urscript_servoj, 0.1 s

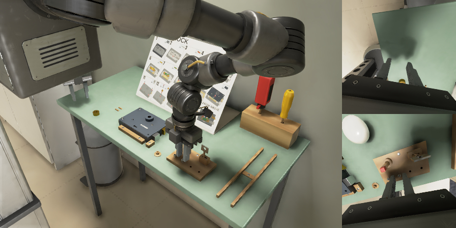R joints 68 32 -120 113 -57 -33 -9, 336 -228 42, 0 0 -100, -8 -100 0, 20. L joints 66 48 -119 117 -52 -35 42, 316 313 46, 0 0 -100, 94 -34 0, 41. Torso joints 914. Base. Camera -173 -649 659, 60 56 -57, 68 -74 0
servoj([1.1796, 0.5605, -2.0912, 1.9797, -0.9926, -0.5841, -0.1536]) # right
rq_move(209) # right
servoj([1.1516, 0.8294, -2.0826, 2.0379, -0.9040, -0.6030, 0.7275]) # left
rq_move(159) # left
set_torso([0.914])
set_base([0.000, 0.000, 0.0000])

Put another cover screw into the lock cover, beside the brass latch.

servoj([1.1595, 0.5576, -2.0923, 1.9538, -0.9724, -0.5900, -0.1806]) # right
set_base([0.000, 0.000, -0.0003])
